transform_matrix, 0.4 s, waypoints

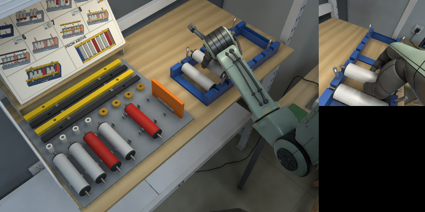R 560 110 83, 25 25 -93, 56 -83 -7, 17, tips 20 32 148, 20 83 150, 8 54 76, -14 51 67. Base. Camera -195 378 855, 60 -7 -80, -12 -99 -1
matrix: 0.789 0.560 0.254 0.560 0.506 -0.826 0.250 0.110 0.350 -0.068 -0.934 0.083; gripper: 0.017; thumb: 0.020 0.032 0.148; index: 0.020 0.083 0.150; middle: 0.008 0.054 0.076; ring: -0.014 0.051 0.067
base: 0.000 0.000 0.000

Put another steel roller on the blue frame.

matrix: 0.790 0.558 0.255 0.559 0.504 -0.827 0.248 0.110 0.350 -0.068 -0.934 0.054; gripper: 0.002; thumb: 0.022 0.049 0.143; index: 0.022 0.066 0.145; ring: -0.014 0.051 0.068
